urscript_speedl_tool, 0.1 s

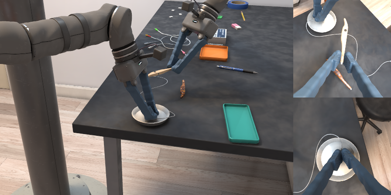R 13 468 764, 35 93 -12, -32 0 -95, 0. L 83 405 921, -51 79 -33, -54 0 84, 6. Camera 487, 0 48 88, 100 0 0

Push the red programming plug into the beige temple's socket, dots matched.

speedl(in_tool([0.019, -0.002, 0.003, 0.00, 0.00, 0.00]), a=5) # right
rq_move(255) # right
speedl(in_tool([0.000, 0.000, 0.000, 0.00, 0.00, 0.00]), a=5) # left
rq_move(255) # left
